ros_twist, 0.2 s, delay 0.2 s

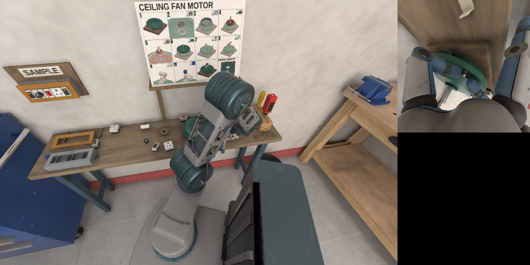R 13 -504 56, 49 -38 -79, 61 79 0, 21, tips 0 -20 128, 123 0 139, 0 20 128, -124 0 139. Base. Head -78 48. Camera -44 85 708, 14 -66 -74, -98 -21 0

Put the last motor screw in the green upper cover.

twist: {linear: {x: -0.029, y: 0.014, z: 0.079}, angular: {x: 0.05, y: -0.03, z: -0.04}}
gripper: {position: 0.021}
thumb: {thumb_x: 0.000, thumb_y: 0.000, thumb_z: 0.000}
index: {index_x: 0.000, index_y: 0.000, index_z: 0.000}
middle: {middle_x: 0.000, middle_y: 0.000, middle_z: 0.000}
ring: {ring_x: 0.000, ring_y: 0.000, ring_z: 0.000}
cmd_vel: {linear: {x: 0.000, y: 0.000}, angular: {z: 0.00}}
head: {pan: 0.00, tilt: 0.00}
